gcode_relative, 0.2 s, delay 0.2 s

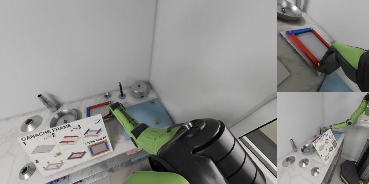R 619 -164 42, 0 0 -100, 100 -2 0, 11, tips 17 29 124, 15 66 126, 7 44 70, -10 41 63. Base. Head -38 48. Camera 113 -49 836, 53 -41 -74, -62 -79 0

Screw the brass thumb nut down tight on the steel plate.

G91 G1 X0.0 Y0.0 Z0.0 A0.0 B0.0 C0.0 S17.7
M100 (thumb) -9.7 1.4 0.0
M100 (index) 8.7 -1.6 0.0
